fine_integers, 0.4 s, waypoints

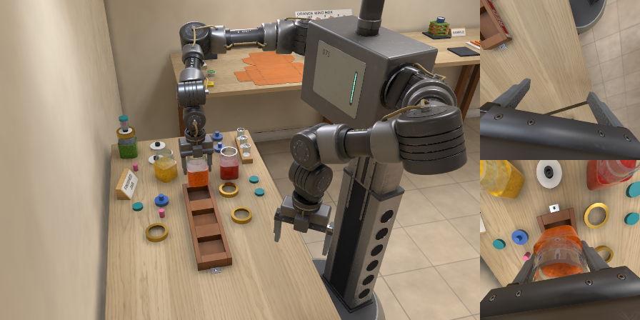R 508 -210 1000, 0 0 -100, -98 22 0, 74. L 430 310 1093, 0 0 -100, -68 73 0, 110. Base. Camera 889 883 1832, -37 -74 -57, -90 44 1
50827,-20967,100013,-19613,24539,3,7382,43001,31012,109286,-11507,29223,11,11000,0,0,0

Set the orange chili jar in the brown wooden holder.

50776,-21044,97280,-19664,24493,-4,6388,42970,31049,109280,-11509,29223,2,11000,-18,0,-2
